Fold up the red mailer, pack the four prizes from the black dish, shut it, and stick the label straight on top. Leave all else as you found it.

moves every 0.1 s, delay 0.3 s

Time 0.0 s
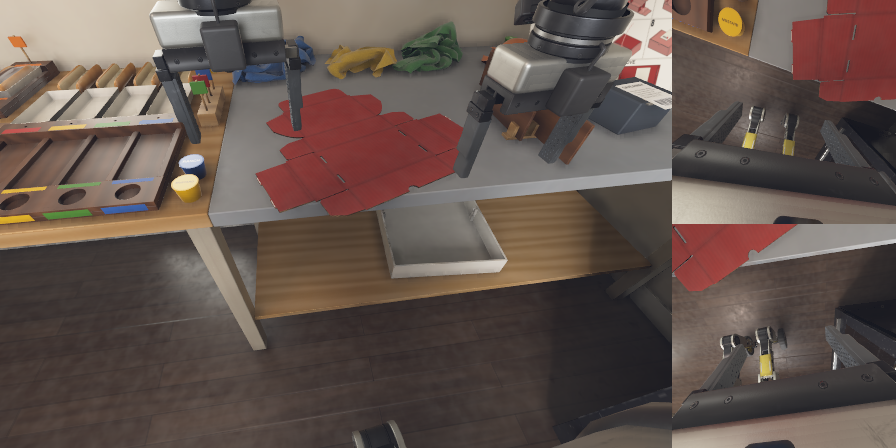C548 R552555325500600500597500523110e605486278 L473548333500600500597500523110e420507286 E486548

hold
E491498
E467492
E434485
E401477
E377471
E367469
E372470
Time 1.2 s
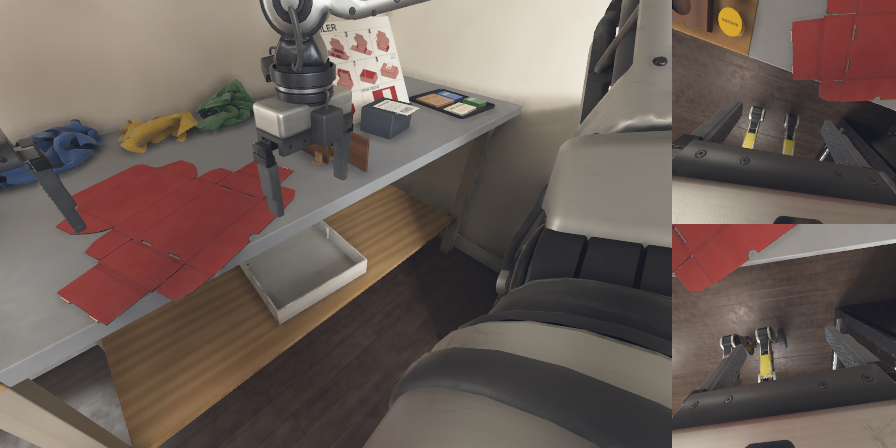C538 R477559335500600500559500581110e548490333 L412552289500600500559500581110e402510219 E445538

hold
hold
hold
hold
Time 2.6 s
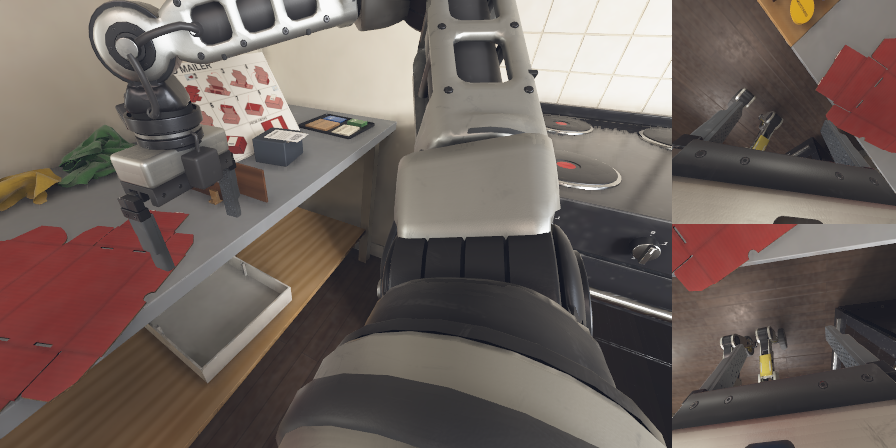C535 R457560328500600500542500591110e527491341 L404553252499600500476499597110e403510179 E434535

L504500467500465500500e507495467
L504500467500465500500
L503500470500467499500
L502500481500479499500
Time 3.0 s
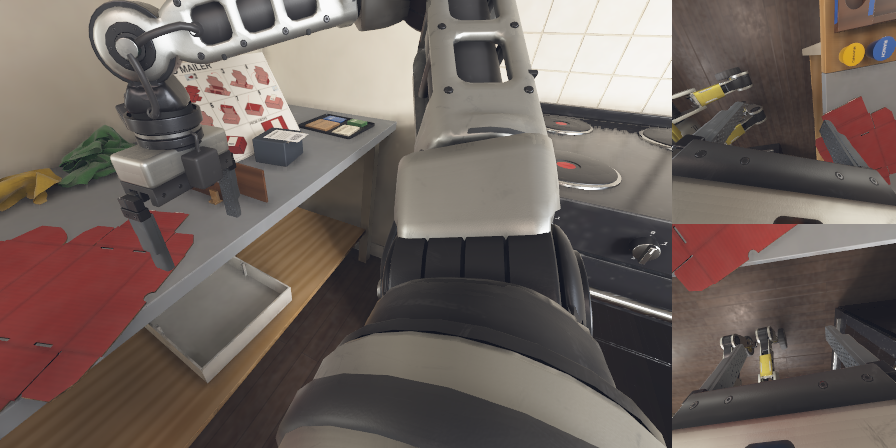C535 R457560328500600500542500591110e527491341 L405553238500600500431499573107e405508165 E434535

hold
L500500500499499500500
hold
L500500500
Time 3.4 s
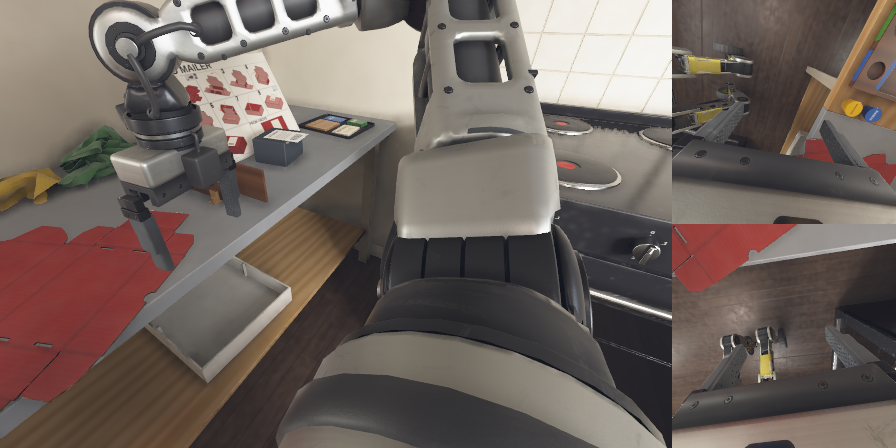C535 R457560328500600500542500591110e527491341 L406553228500600501409500542107e407509156 E434535

hold
R500500501500501500500
R501499502500502500500
R503498504500504501500
R504498507499507502500
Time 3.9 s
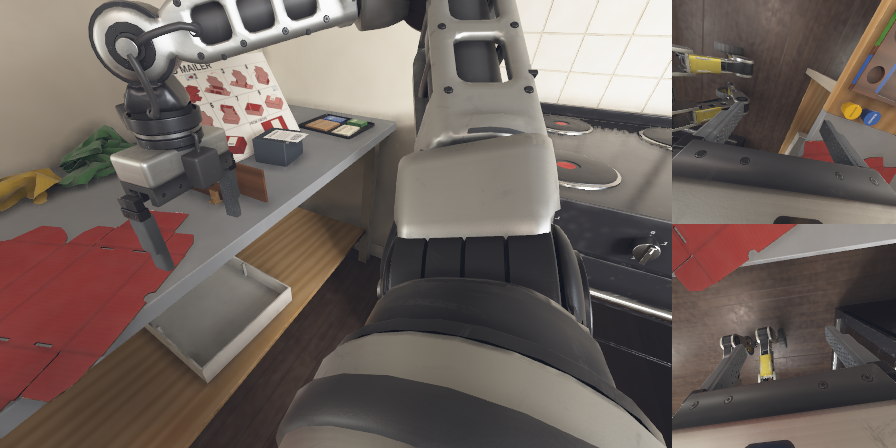C535 R457560328500600500542500591110e527491341 L406553228500600500409500541107e407508156 E434535

R506497509498510502500
R507497510498512502500
R508497511498513503500e516506501
R509498512497515503500e518508501
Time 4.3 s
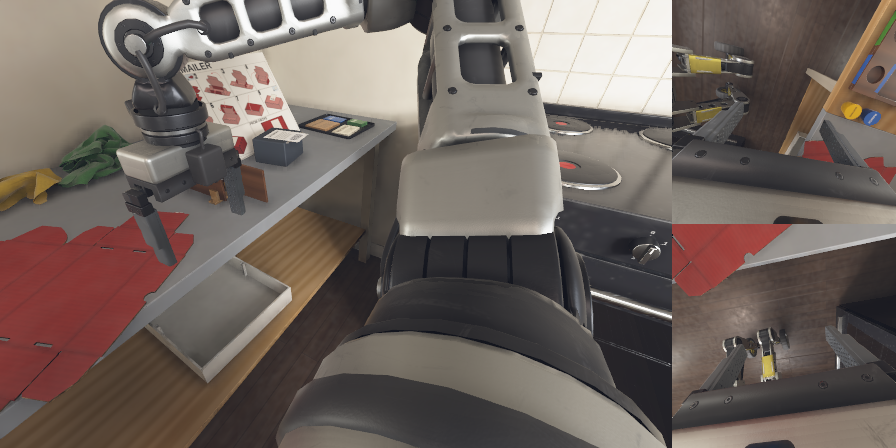C535 R458559330498600499549502587110e530493341 L406553228500600500409500542107e407508156 E434535

R510498512496517503500e519512502
R510499512495518503500e520515502
R510500511494519503500
R510502509493520503500
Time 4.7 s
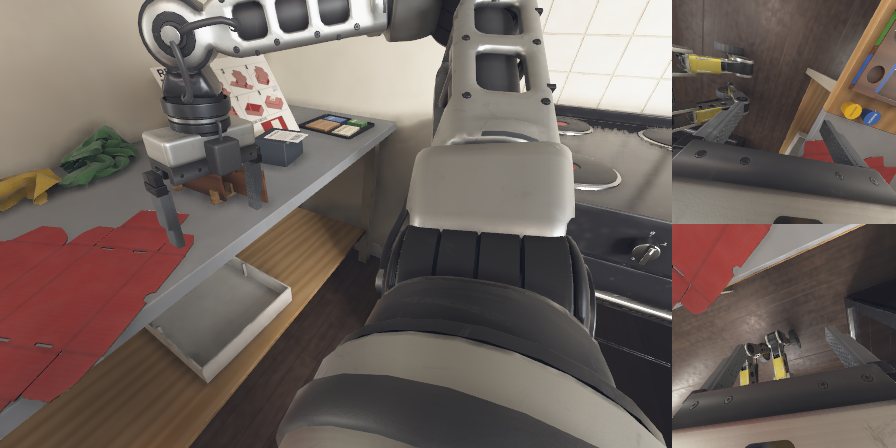C535 R462558335494600496566507575110e538497342 L406554228500600500409500542107e407509156 E434535

R508504507491521503500
R506506504490520503500
R504507501489519502500e512531506
R501508498488519501500e508534507
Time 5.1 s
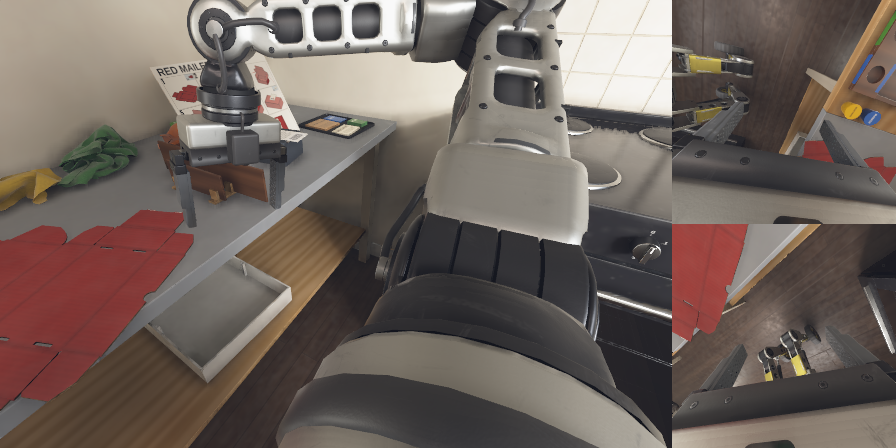C535 R466558339486598489584517551110e547506343 L406553228500600500409500542107e407508156 E434535

R497509495487518500500e503533507
R494509491487516500500e499531506
R490509487487514499500e493533508
R487508483487512498500e486531508
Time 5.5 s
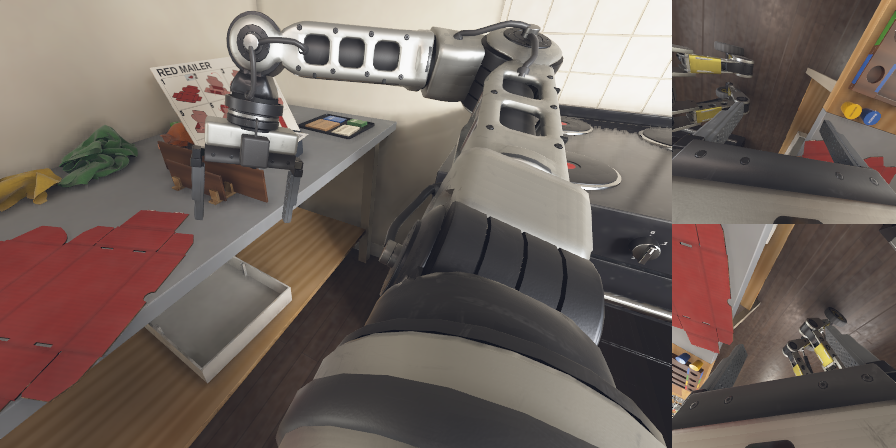C535 R467561339478595477594526521110e550520346 L406553228500600500409500542107e407508156 E434535

R483506480488510497500e481530509
R481504477489508496500e477527508 Le500500500
R479501475490507495500e472520508
R479499473492506494500e468515507
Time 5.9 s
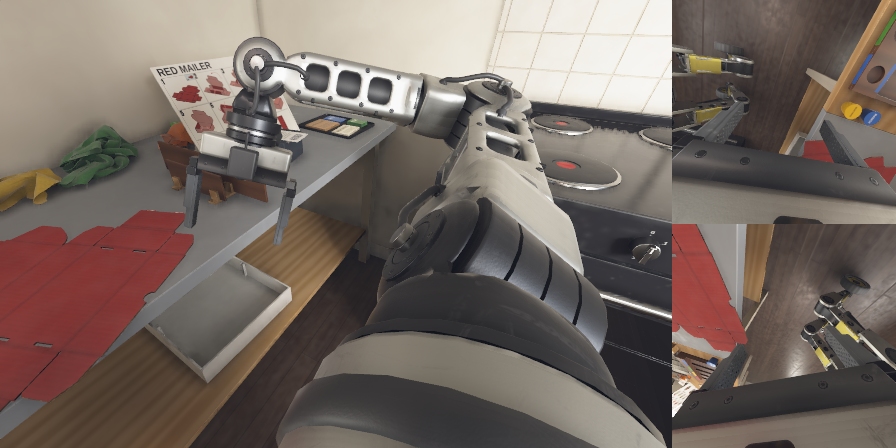C535 R462565333474590464596526496110e546533349 L406553228500600500409500542107e407508156 E434535

R479497471494504493500e465512506
R480496471496503492500e464506505
R481494472499502492500e461501503
R483493473502502492500e463495502
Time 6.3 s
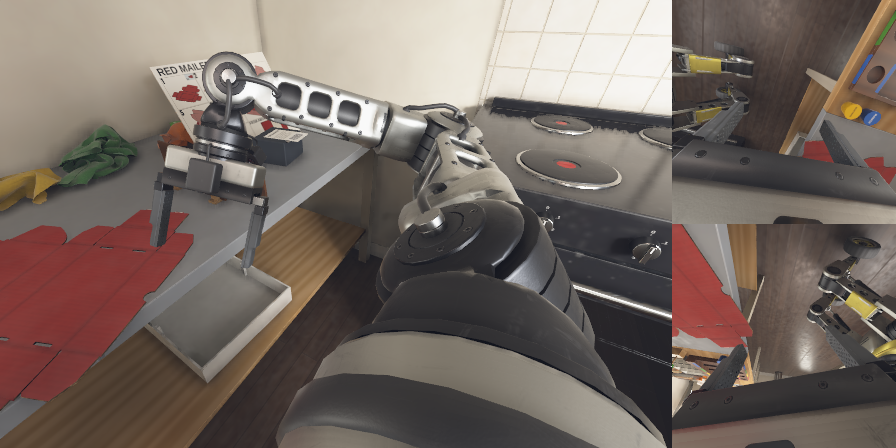C535 R454565322477586455597517484110e532540352 L406553228500600500409500542107e407508156 E434535

R485492474504503492500e463490500
R487491476505503492500e466487499
R489492478507503493500e467483497
R490492481509503494500e469480496
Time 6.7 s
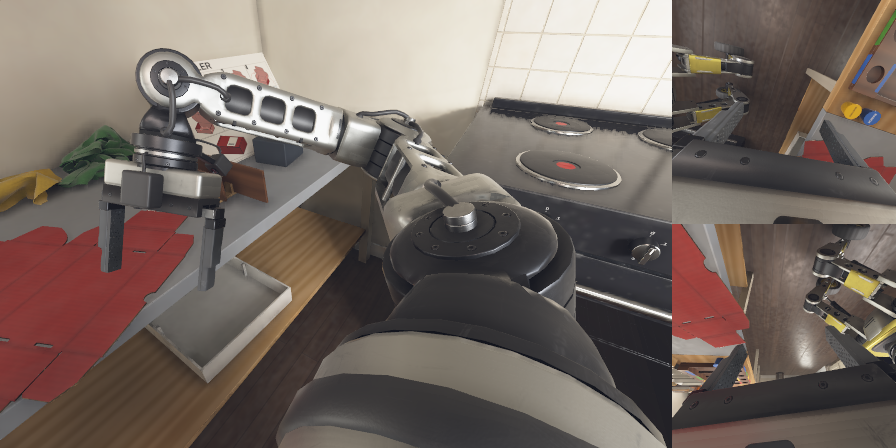C535 R446563311487588455598505480110e516539353 L406554228500600500409500542107e407508156 E434535

R492492483510504494500e473478494
R494493487511504495500e476476493
R495493490511505496500e479477492
R495493492511505497500e481477491
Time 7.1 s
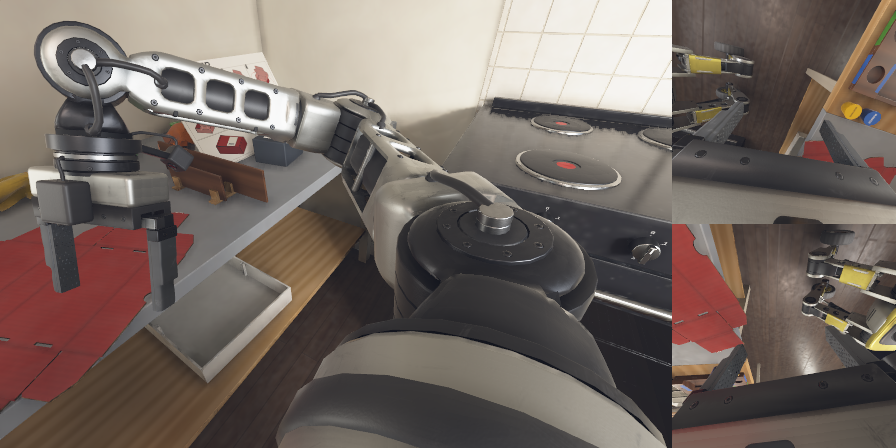C535 R441560302495594466597497476110e502531351 L406554228500600500409500542107e407509156 E434535

R496493494511505498500e485476491
R497494495510505498500e487479491
R498495497509505499500e490482492
R498495498508504499500e492484493
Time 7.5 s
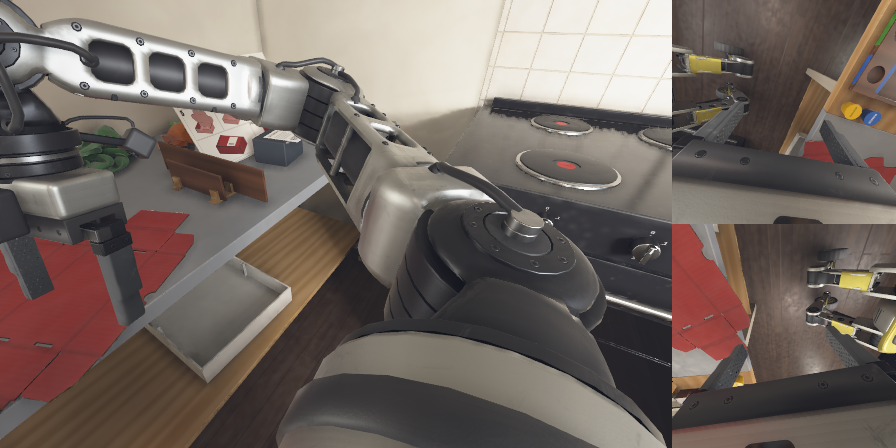C535 R439557297499598482595495468110e494520348 L406553228500600500409500542107e407508156 E434535

R498496499507503500500e493486493
R499497500505503500500e496490495
R499497500504502500500
hold
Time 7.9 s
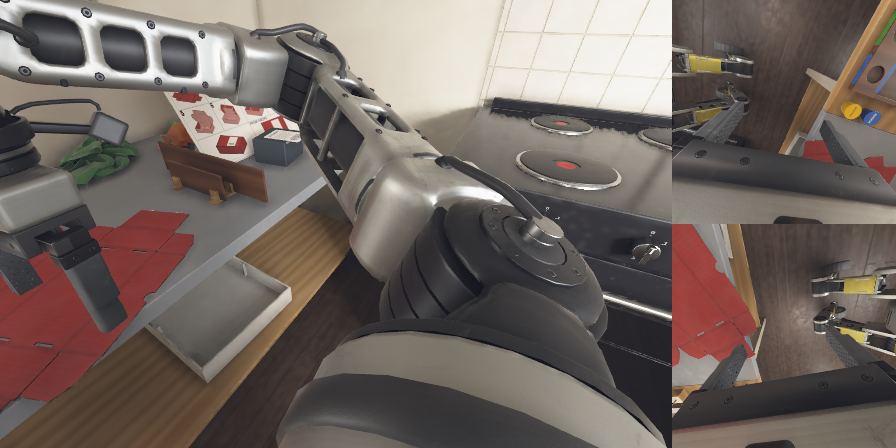C535 R438554296500600495592498461110e490514345 L406553228500600500409500542107e407508156 E434535

hold
hold
R500500500500500500500
B500500496
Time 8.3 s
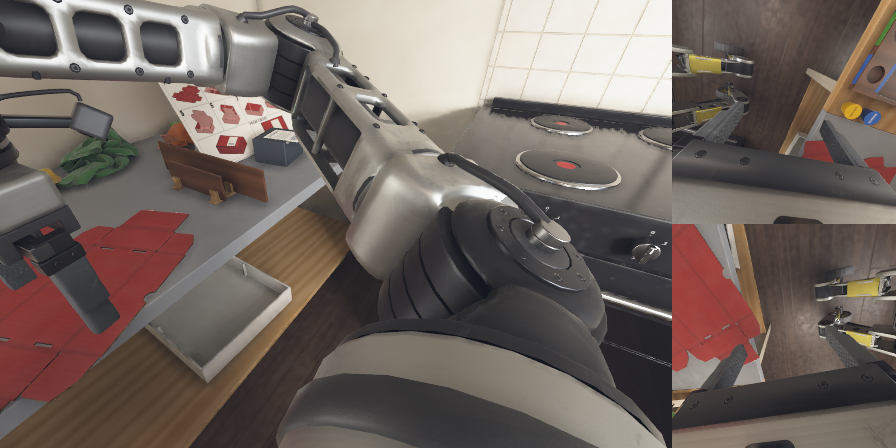C535 R437553296500600500591500459110e490512344 L406553228500600500409500542107e407508156 E434535

B500500489
B500500480
R501500501 B500500471
L500500501 B500500462
R500500501500501500500 B500500454
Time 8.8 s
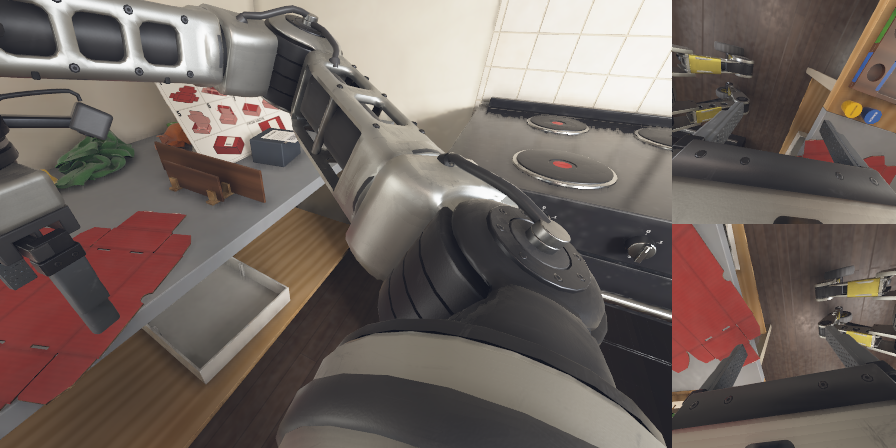C535 R437553296500600500591500459110e491512344 L406553228500600500409500542107e406508157 E434535

B500500447
B500500441
R501500500 B500500435
B500500429
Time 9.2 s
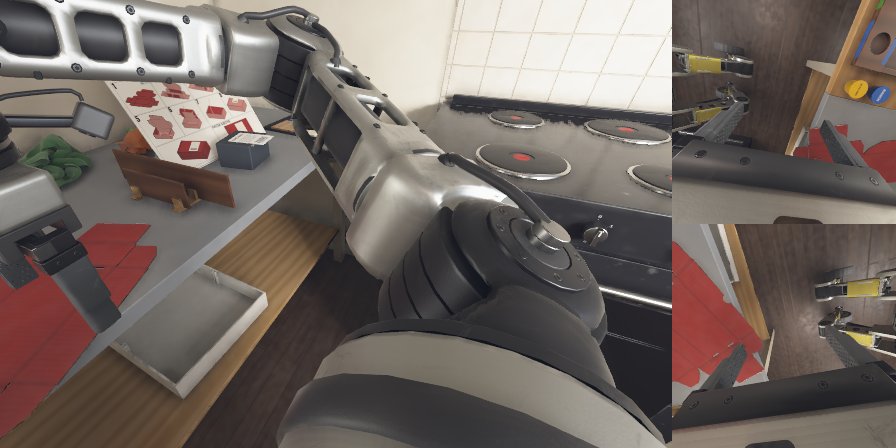C535 R437553296500600500591500458110e492512344 L406553228500600500409500542107e405508159 E434535

B500500424
L500500501 B500500421
B500500419
B500500418
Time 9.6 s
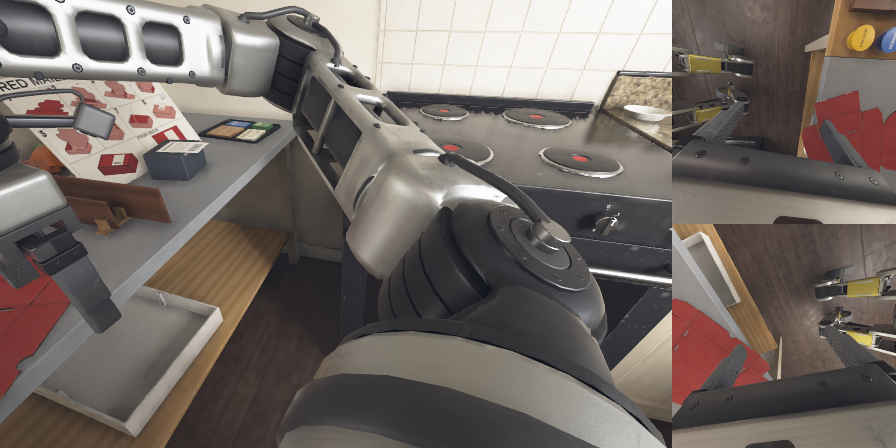C535 R438553296500600500591500458110e494512344 L406553228500600500409500542107e405508160 E434535

B500500417
B500500417
B500500418
B500500421
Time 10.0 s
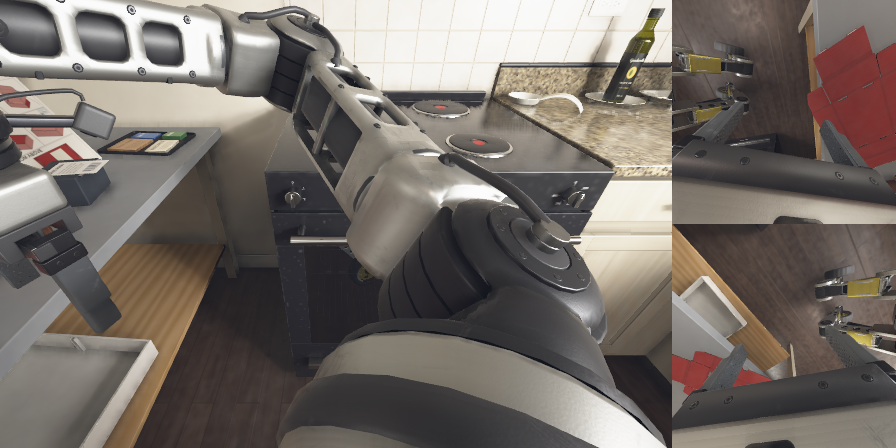C535 R438553296500600500591500458110e494512344 L406554228500600500409500542107e405508160 E434535

B500500424
B500500428
B500500433
B500500439
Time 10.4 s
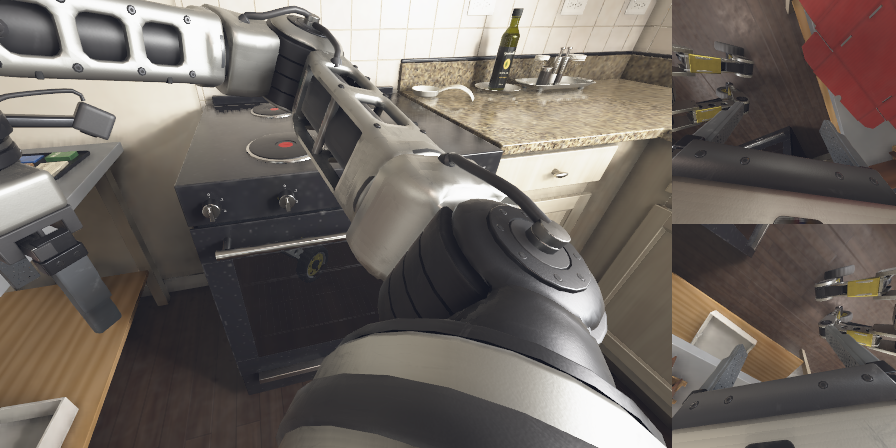C535 R438553296500600500591500458110e493512344 L406554228500600500409500542107e405508160 E434535

L500500499 B500500446
B500500453
B500500460
B500500468
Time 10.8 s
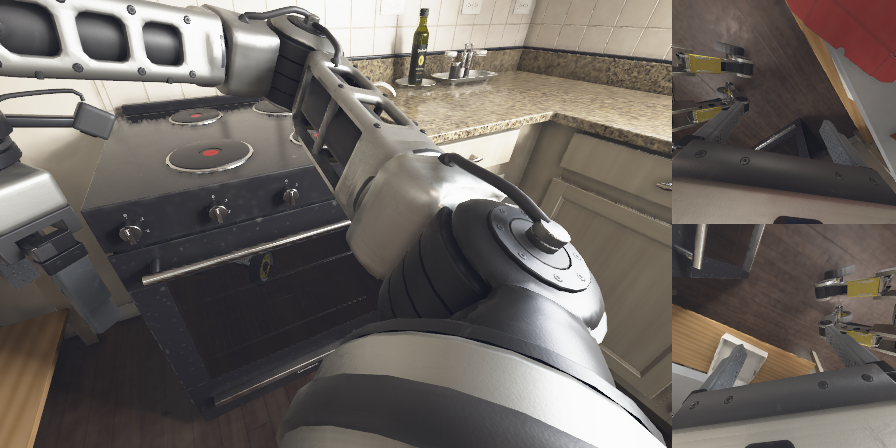C535 R438553296500600500591500458110e490512344 L406553228500600500409500542107e407508157 E434535

B500500477
R499500499 L500500499 B500500487
hold
L500500499
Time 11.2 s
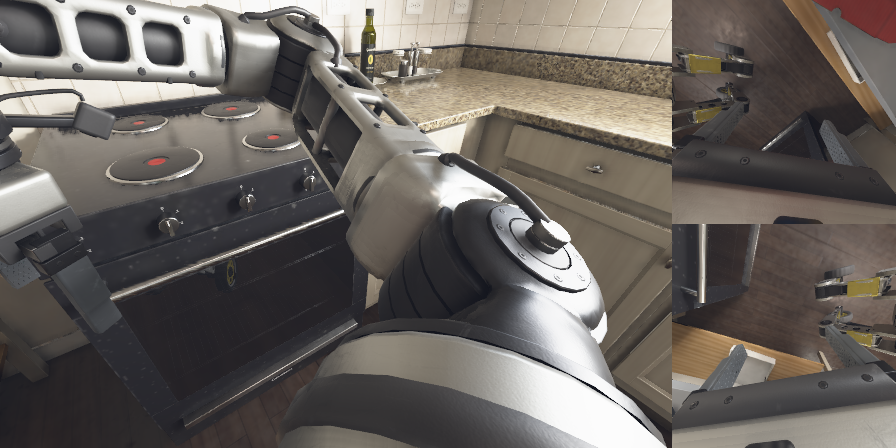C535 R437553296500600500591500458110e491512344 L406553228500600500409500542107e406508157 E434535

hold
hold
hold
B503500500
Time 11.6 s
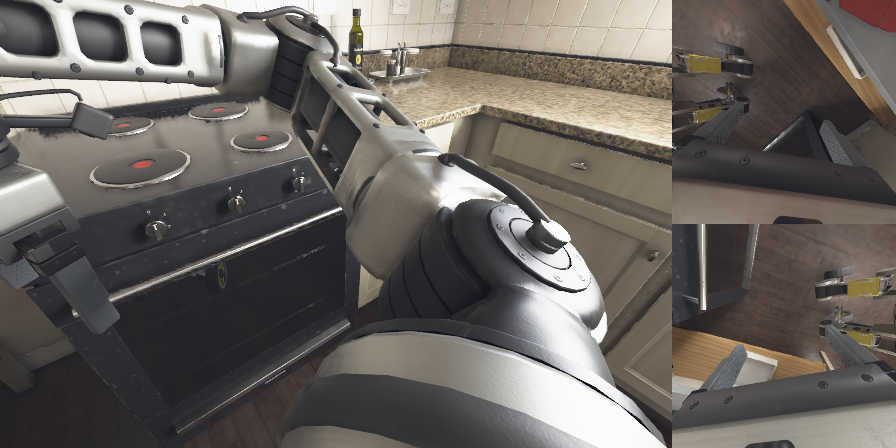C535 R437553296500600500591500458110e490512344 L406554228500600500409500542107e407509156 E434535

B510500499
B520500498
B530500497
B540500497
B548500496
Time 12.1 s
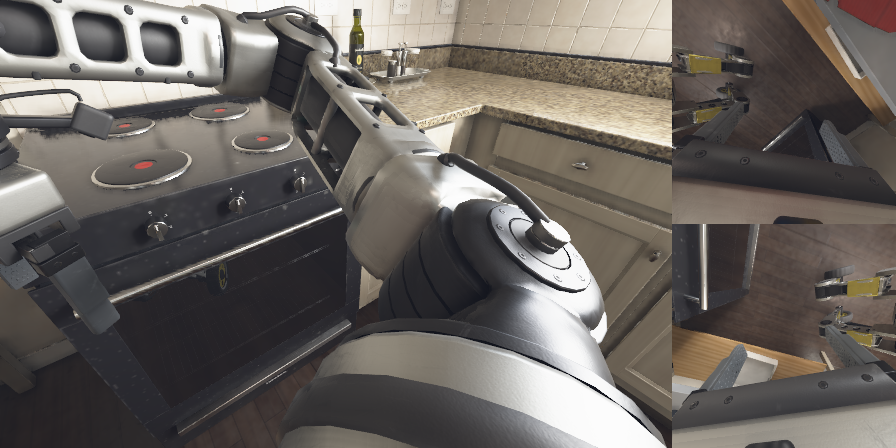C535 R437553296500600500591500458110e488512345 L406553228500600500409500541107e405509157 E434535

B555500495
B561500495
B565499495
B568499494
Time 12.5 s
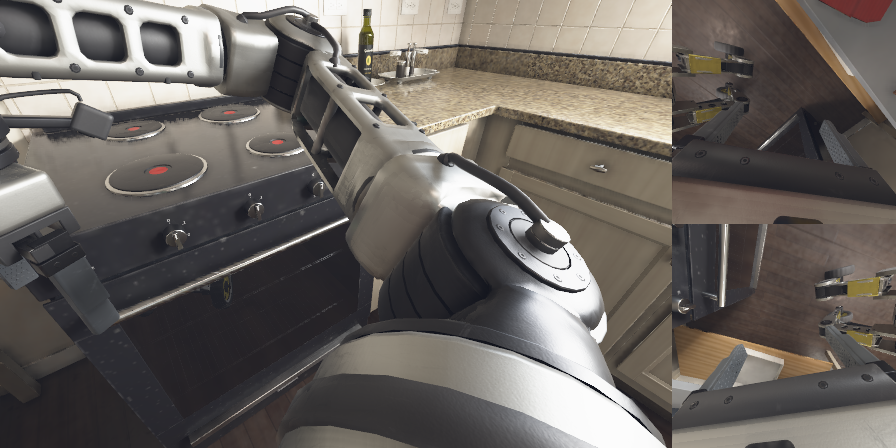C535 R437553296500600500591500458110e487512345 L406553228500600500409500541107e404509158 E434535

B569500494
B569500494
B567500494
B564499494
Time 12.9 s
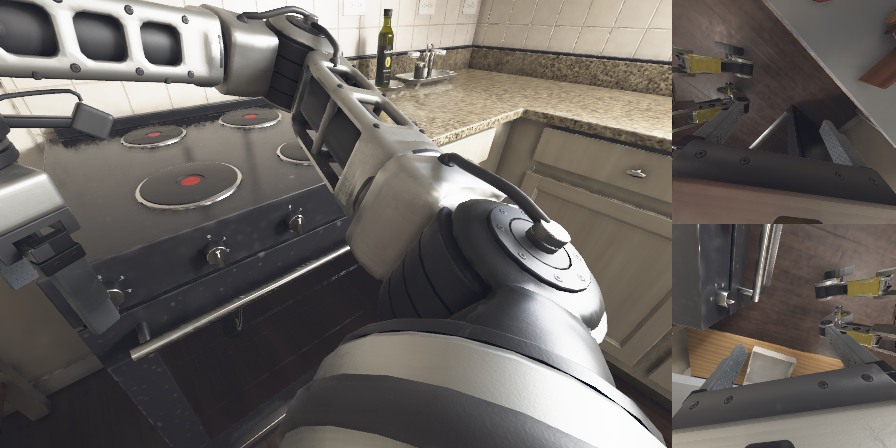C535 R437553296500600500591500458110e486512345 L406553228500600500409500542107e403508158 E434535

B559500495
B553500496
B546500496
B538500497
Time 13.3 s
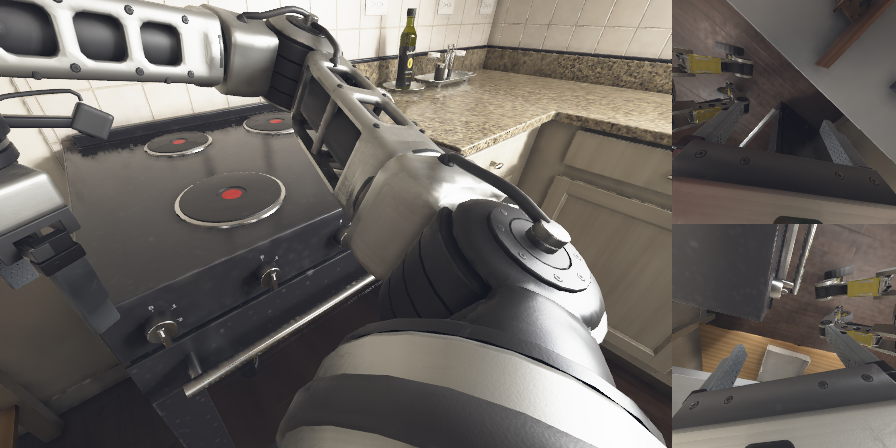C535 R437553296500600500591500458110e487512345 L406554228500600500409500542107e404509158 E434535

B529500498
B519500499
B508500499
B501500502
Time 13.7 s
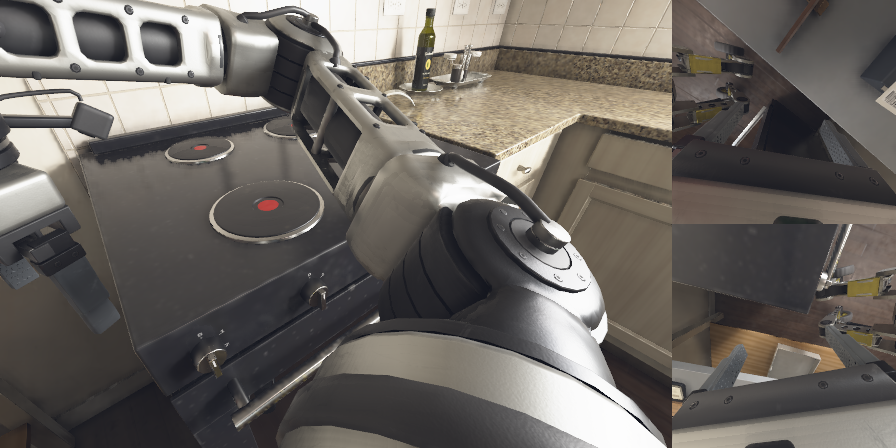C535 R437554296500600500591500458110e489512344 L406554228500600500409500542107e406508157 E434535

B499500508
B500500516
B501500523
B501500530
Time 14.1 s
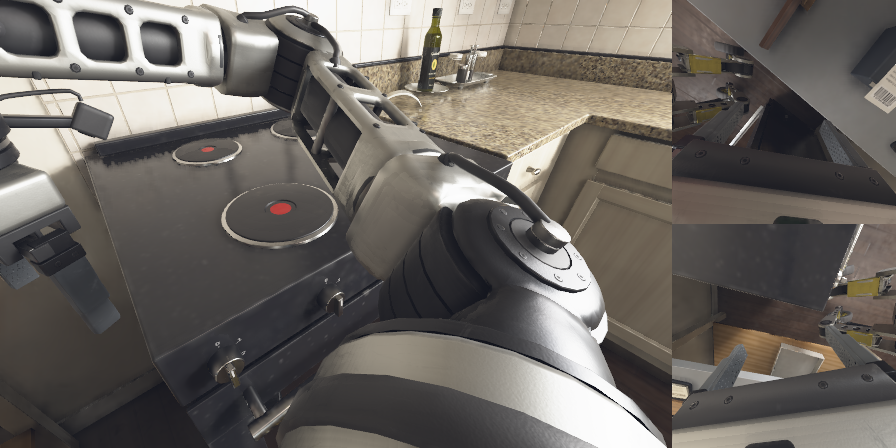C535 R437553296500600500591500458110e489512344 L406553228500600500409500542107e407509156 E434535

L500500499 B500500537
R499500499 B500500544
B500500550
B500500556
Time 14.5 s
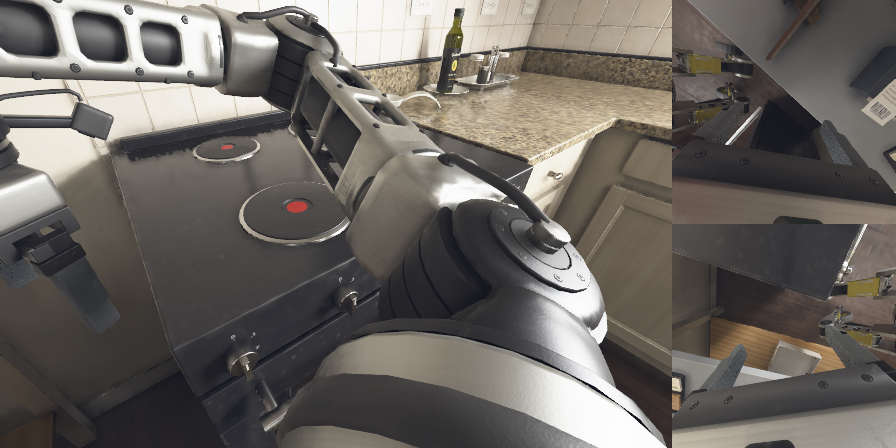C535 R437553296500600500591500458110e488512343 L406553228500600500409500542107e408509155 E434535

B500500561
B500500566
L500500499 B500500570
B500500574
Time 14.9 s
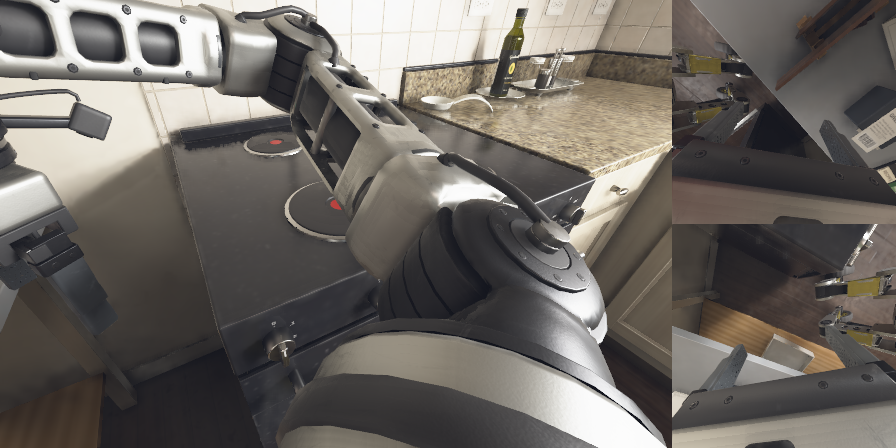C535 R437553296500600500591500458110e486512343 L406553228500600500409500542107e408509154 E434535

B500500578
B500500581
B500500583
B500500584
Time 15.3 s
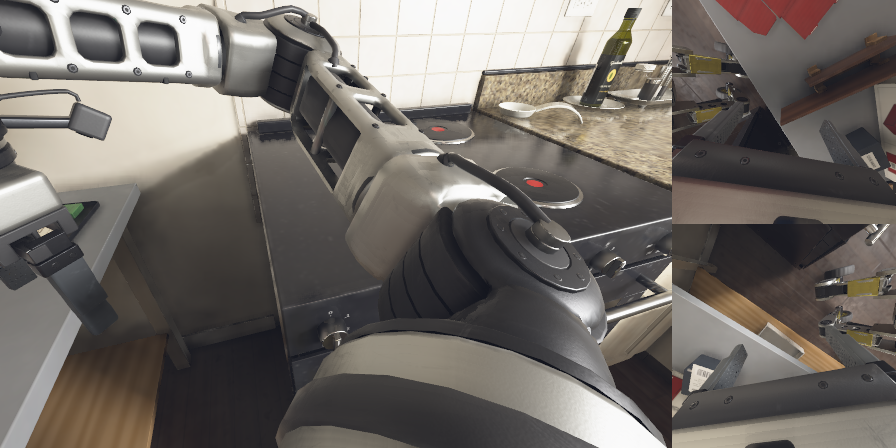C535 R437553296500600500591500458110e486512343 L406554227500600500409500542107e409509153 E434535

B500500585
B500500585
B500500585
B500500584
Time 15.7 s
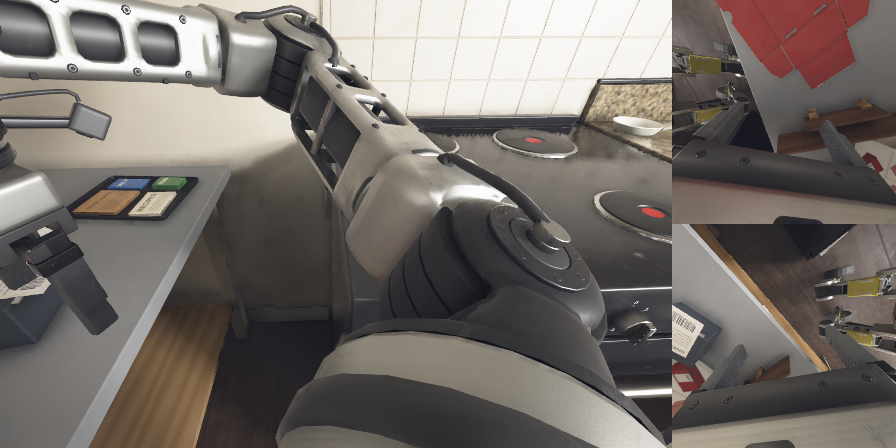C535 R437553296500600500591500458110e485512343 L406553227500600500409500542107e409509153 E434535

B500499582
B500500580
R500500500 B500500577
B500500574
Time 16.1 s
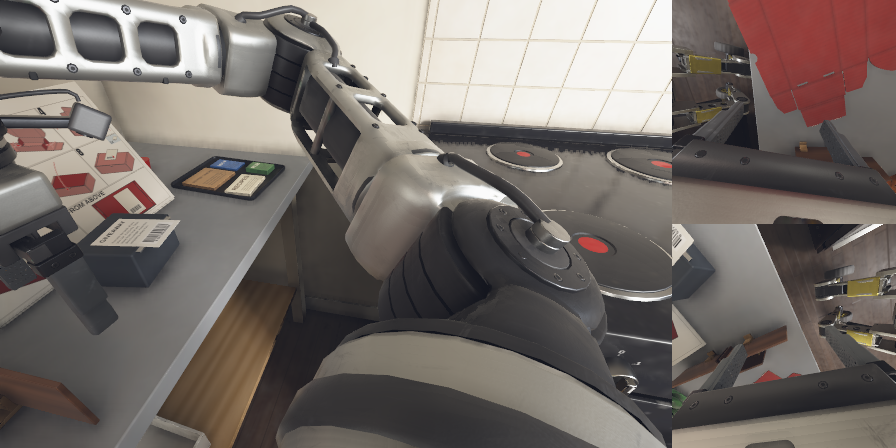C535 R437553296500600500591500458110e486512343 L406554227500600500409500542107e409509153 E434535

B500500570
B500500565
B500500560
B500500555
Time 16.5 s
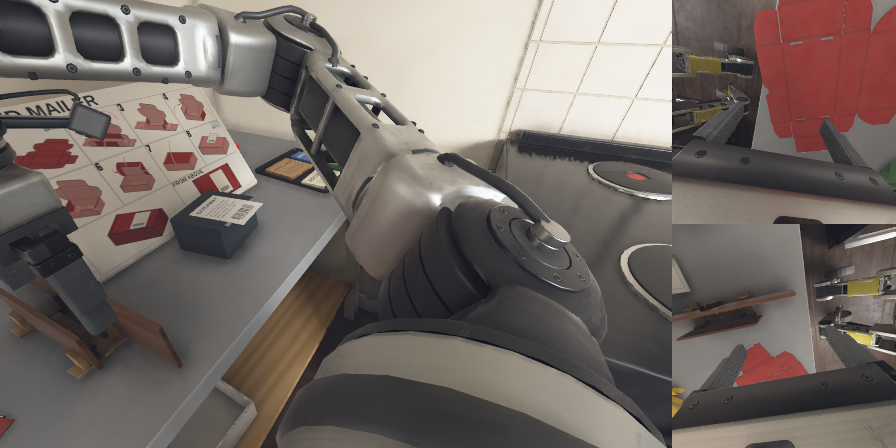C535 R437553296500600500591500458110e486512343 L406554227500600500409500542107e409509153 E434535

L500500501 B500500549
B500500542
R501500501 B500500536
B500500529
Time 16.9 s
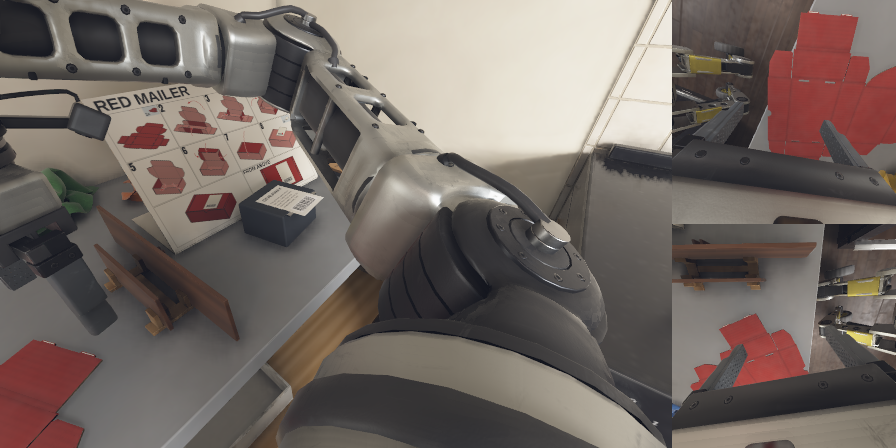C535 R437553296500600500591500458110e487512343 L406553227500600500409500542107e408509154 E434535

B500500522
B500500515
L500500501 B500500508
hold
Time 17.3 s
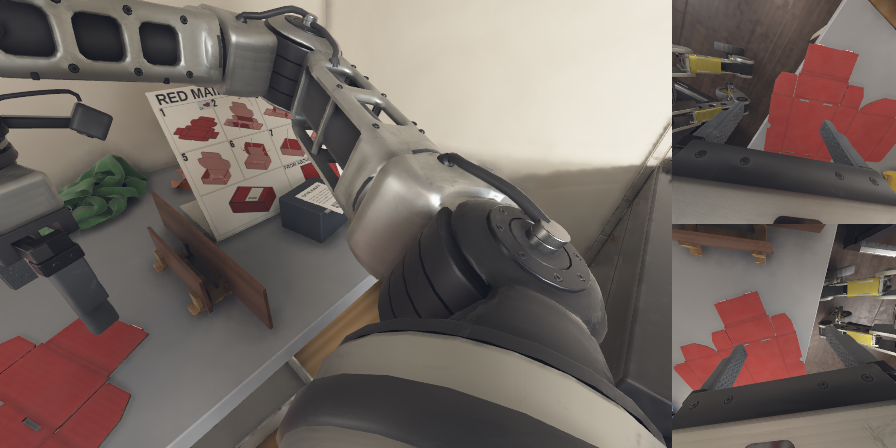C535 R437553296500600500591500458110e489512344 L406554228500600500409500542107e407509156 E434535

hold
hold
hold
E503500
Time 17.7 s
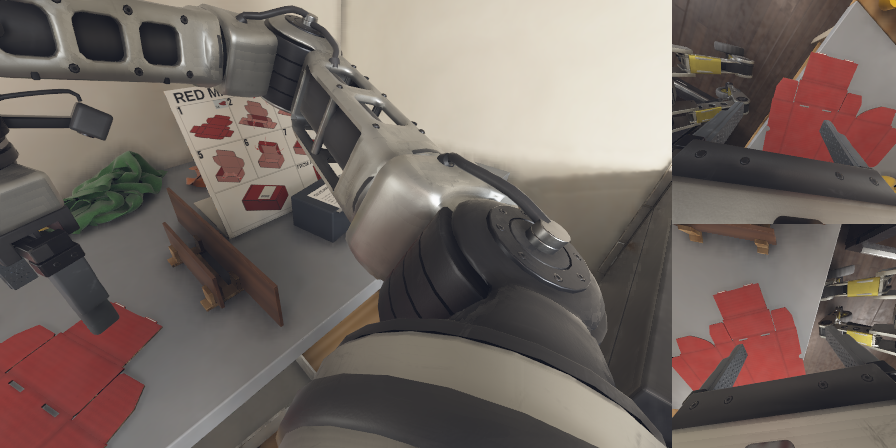C535 R437553296500600500591500458110e489512344 L406554228500600500409500542107e407509156 E434535

E518502
E545504
E579507
E611509
E634511
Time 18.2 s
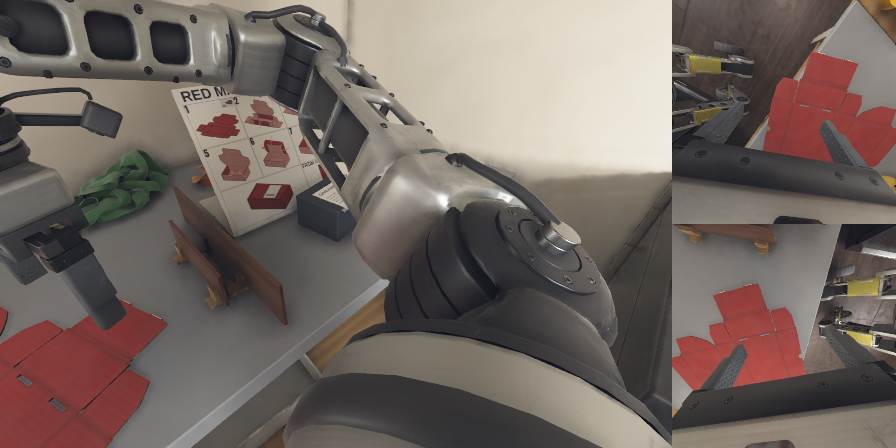C536 R442553300500600500588500452110e497512344 L406553234500600500412500547107e402508163 E438536

E647512
E648512
E637511
E615509
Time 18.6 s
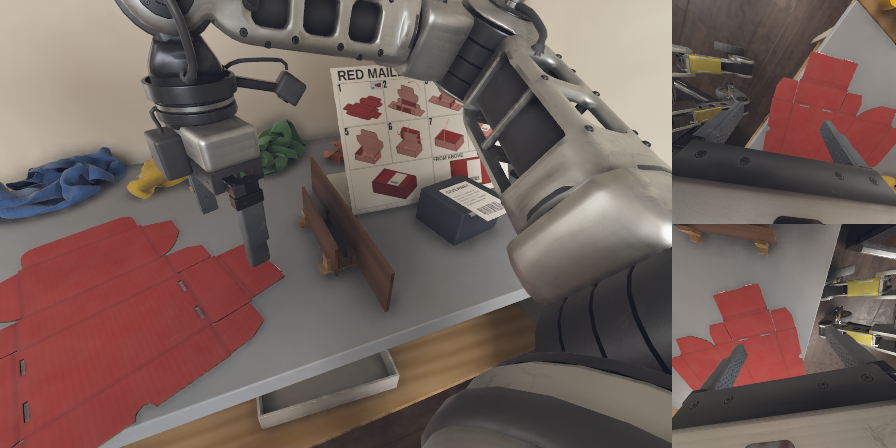C538 R485552319500600500553500415110e555511330 L422552280500600500447500585107e383507220 E468538

E583506
hold
hold
hold
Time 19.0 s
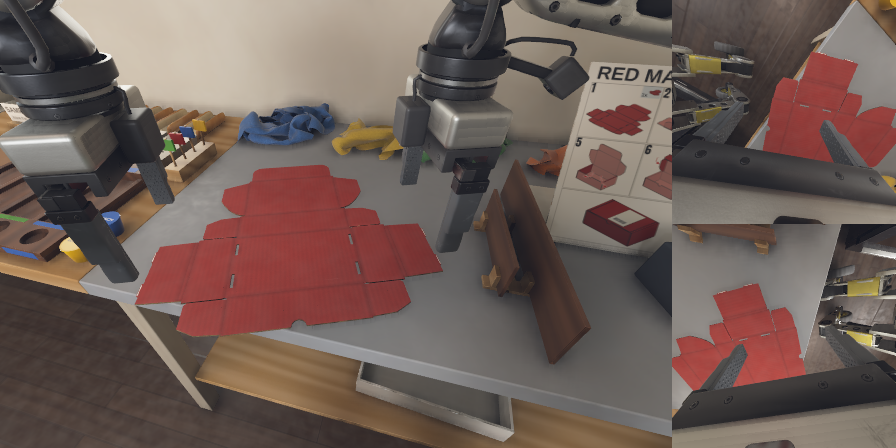C541 R533551314500600500502500400110e599510289 L459552312500600500497500600107e395507280 E498541

hold
hold
hold
hold
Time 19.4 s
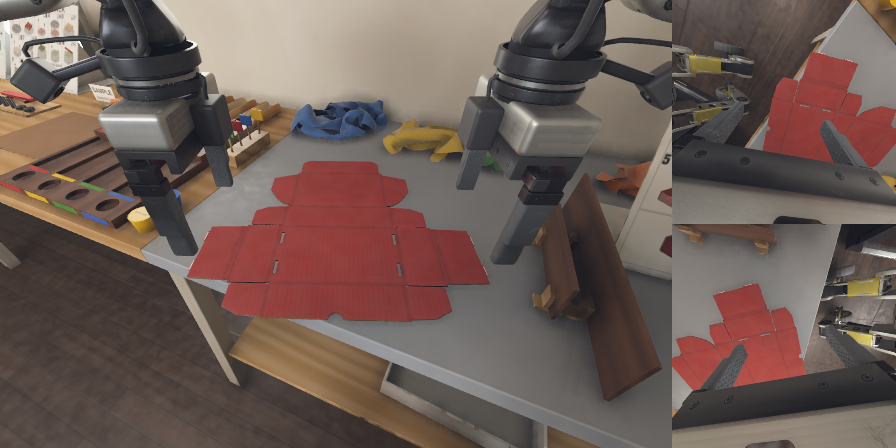C541 R540551312500600500495500400110e603510281 L465551315500600500504500600107e399506288 E502541

R495521504 L509521503501500500500
R490541508499500500497 L518542506503500500500
R488551510498499500500 L522552508503500500500
R488550509 L522550507504500500500
R490548507499500500500 L519549506504500500500e515517515
R492545506 L516548505e514517513
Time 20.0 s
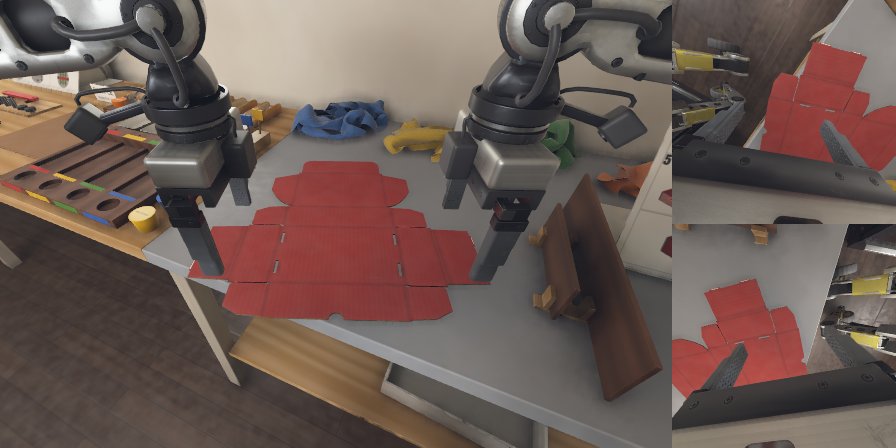C541 R536565314500600499496499400107e601516285 L471566317500600503504497600107e402512292 E502541

R495540504 L509543503502499499500
R498535501 L504537501
R500525500 L501526500
R500516500 L500517500
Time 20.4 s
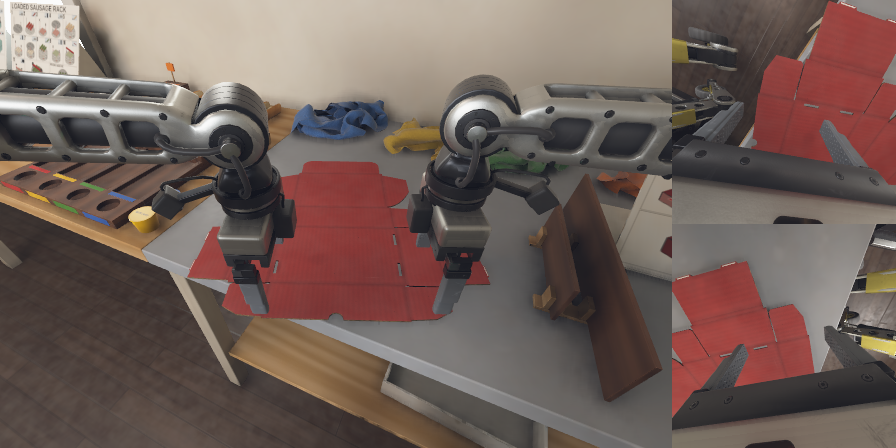C541 R533585317500600497496497400107e598525289 L477586319500600507504493600107e408519298 E502541

R500510500 L500511500
R500507500 L500508500
L500507500
hold
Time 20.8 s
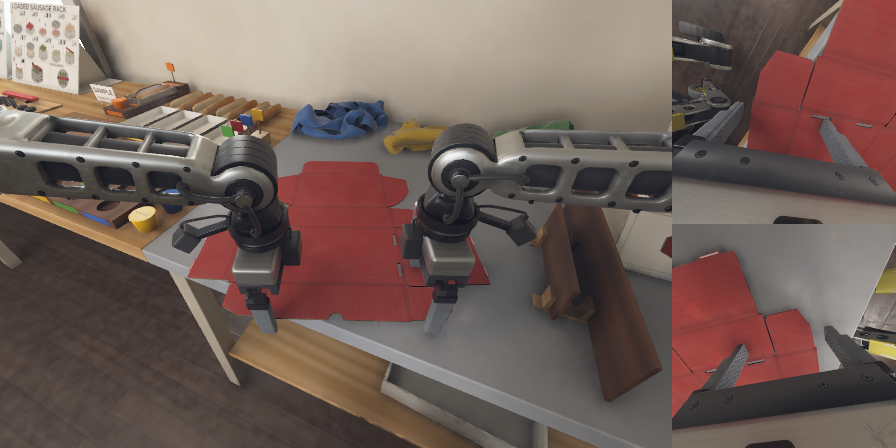C541 R533593317500600498496498400107e598529290 L478594319500600508503492600107e409524299 E502541

hold
L500506503497501500497
L499506506
L499507505497501500497
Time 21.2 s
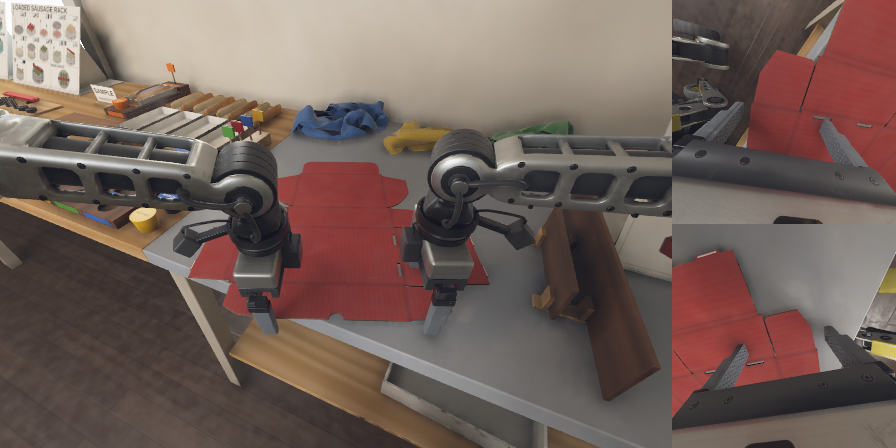C541 R533593317500600499495499400107e598529290 L478595320501600510503490599107e409524299 E502541

L499507503497500500497
L499507501497500501497
L499507501497500501497
L499507500497500500497
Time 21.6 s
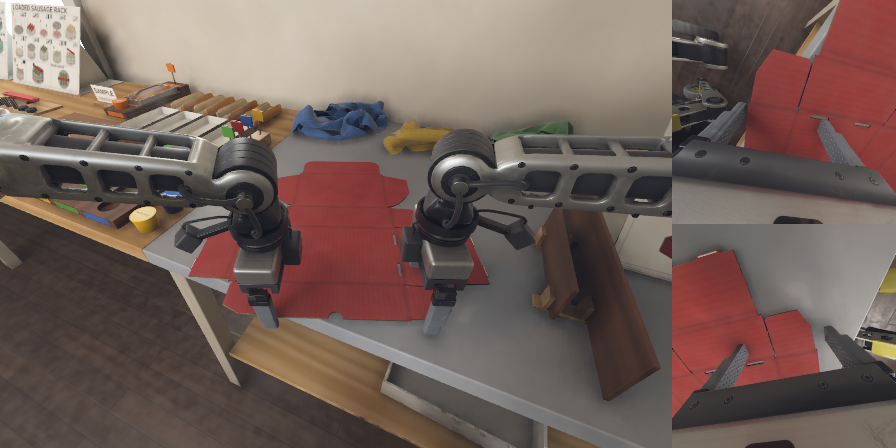C541 R533593318500600499495499400107e598529290 L478594321501600509504491599100e409524300 E502541

hold
L499507499497500500497
L499507499497500501497
L499507499497500501497
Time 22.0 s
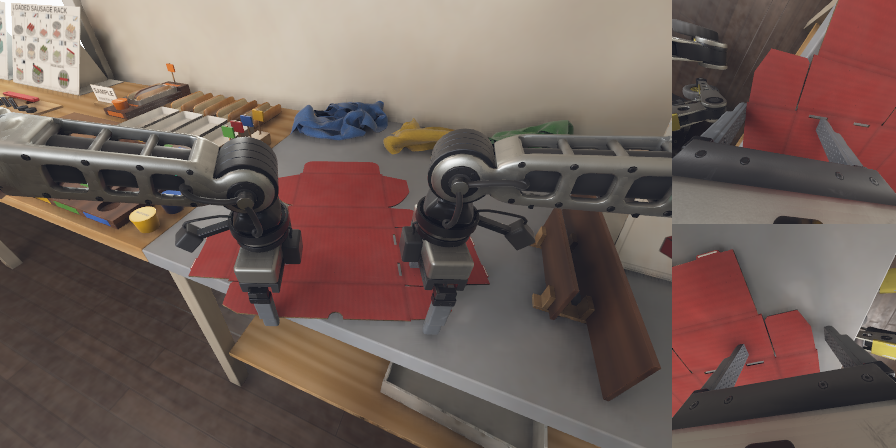C541 R533593317500600499495499400107e598529290 L478594321501600510504490599096e409524300 E502541

L499507500497500500497
L499507500497500500497
L499506500496500500497
L499504499491500501497
L499502499487500501497
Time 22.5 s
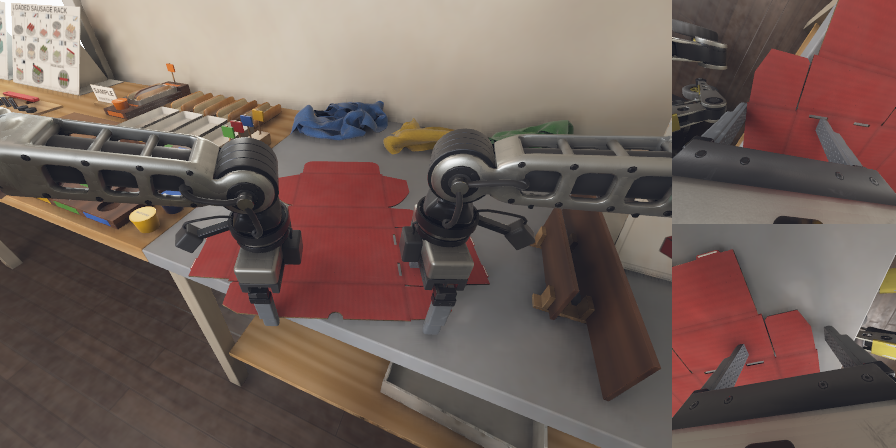C541 R533593317500600499495499400107e598529290 L478594321501600510504490599096e409524300 E502541

L499501500484500501497
L499500501483500501497
L499500501483500501497
L499500502483500500497
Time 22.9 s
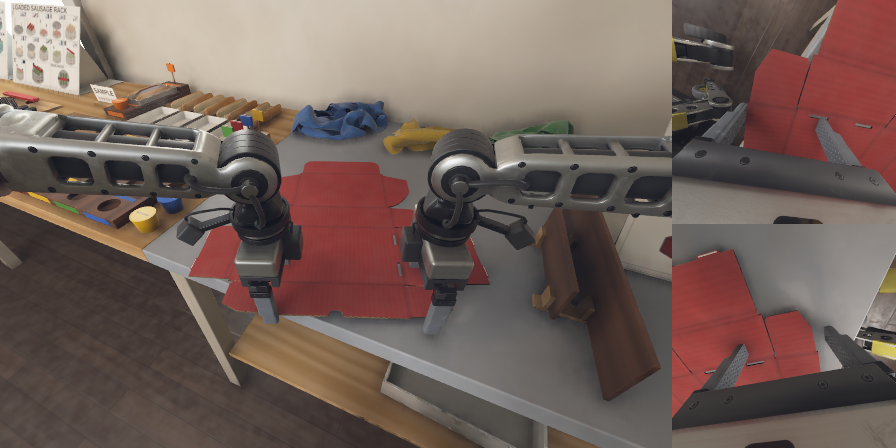C541 R533593317500600499495499400107e598529290 L478593321500600500504500600095e411524300 E502541

L499499503483500500497
L499499504483500501497
L499500504484500501497
L500501504485499501497
